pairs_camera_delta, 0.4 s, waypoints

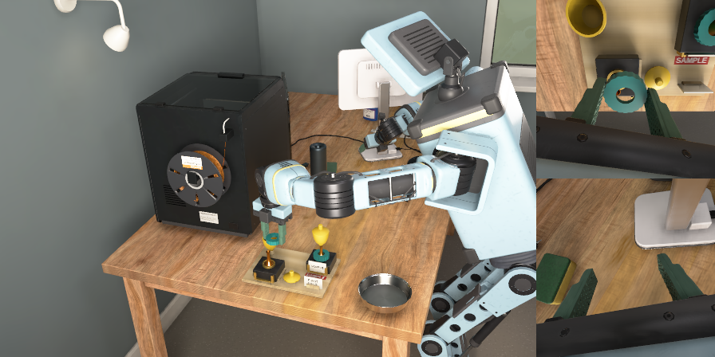R 418 -125 2281, -17 26 95, 96 -19 22, 76. L 18 178 1707, 6 88 47, 81 23 -54, 49. Base. Camera 1082, -7 -88 -46

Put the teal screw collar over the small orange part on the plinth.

R: position x=+0 y=+0 z=+0 | L: position x=-19 y=+16 z=-7 rotation rx=-2.7 ry=-36.6 rz=-19.3 grip=-9 | base forward=+0 left=+0 turn_left=+0.0
